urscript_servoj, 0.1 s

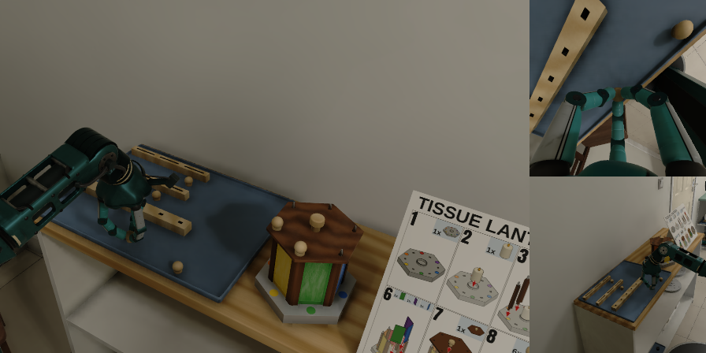R joints 31 -16 121 11 -67 164, 324 -124 47, 0 0 -100, -96 26 0, 11, tips 0 -13 151, 12 7 152, -12 7 152. Torso joints 725. Base. Camera -337 -365 668, 82 -3 -57, 2 -100 8
servoj([0.5385, -0.2726, 2.1137, 0.1874, -1.1627, 2.8565])
rq_move(236)
set_thumb([0.000, -0.013, 0.151])
set_index([0.012, 0.007, 0.152])
set_middle([-0.012, 0.007, 0.152])
set_torso([0.725])
set_base([0.000, 0.000, 0.0000])

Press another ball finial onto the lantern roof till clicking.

servoj([0.6180, -0.2005, 2.1833, 0.1852, -1.3126, 2.8657])
rq_move(195)
set_thumb([0.000, 0.018, 0.129])
set_index([-0.026, -0.015, 0.115])
set_middle([0.026, -0.015, 0.115])
set_base([0.000, 0.000, 0.0004])
